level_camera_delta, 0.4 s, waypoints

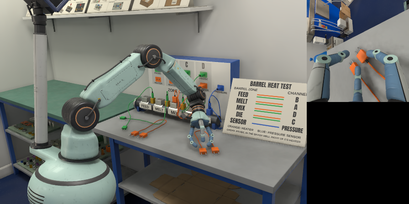R 180 599 1254, -1 65 -76, 1 76 65, 49, tips 0 -32 147, 28 16 147, -28 16 147. Base. Camera 1443, -2 30 95, 100 7 0

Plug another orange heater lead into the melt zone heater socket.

R498518492500500500491t500505500i496498500m504498500 B500500500
